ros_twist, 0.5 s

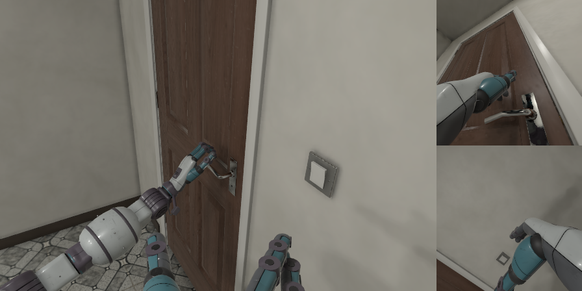R 579 44 1403, 59 80 -11, 80 -59 4, 119, tips 21 -14 152, 30 130 154, 6 130 155. L 954 673 1032, 98 -6 -19, -20 -30 -93, 0, tips 83 -118 99, 33 -100 130, 7 -105 138. Camera 438 -176 1685, 46 74 -49, 86 -51 3

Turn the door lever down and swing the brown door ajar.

right_twist: {linear: {x: 0.001, y: -0.001, z: 0.000}, angular: {x: 0.00, y: 0.00, z: 0.00}}
right_gripper: {position: 0.119}
right_thumb: {thumb_x: 0.000, thumb_y: 0.000, thumb_z: 0.000}
right_index: {index_x: 0.000, index_y: 0.000, index_z: 0.000}
right_middle: {middle_x: 0.000, middle_y: 0.000, middle_z: 0.000}
left_twist: {linear: {x: 0.006, y: -0.001, z: -0.006}, angular: {x: 0.01, y: 0.00, z: 0.00}}
left_gripper: {position: 0.000}
left_thumb: {thumb_x: 0.000, thumb_y: 0.000, thumb_z: 0.000}
left_index: {index_x: 0.000, index_y: 0.000, index_z: 0.000}
left_middle: {middle_x: 0.000, middle_y: 0.000, middle_z: 0.000}
